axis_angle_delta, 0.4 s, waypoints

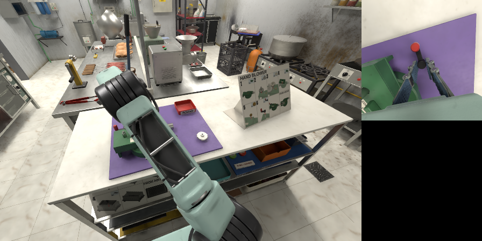R 632 211 42, 0 0 -100, 100 -1 0, 25. Base. Camera 0 109 589, 71 -24 -66, -31 -95 0

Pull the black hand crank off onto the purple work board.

position: 0.0 0.0 -0.9; rotation: 0.43 -0.90 -0.08 0.2; gripper: 0.0
base: 0.0 0.0 0.0
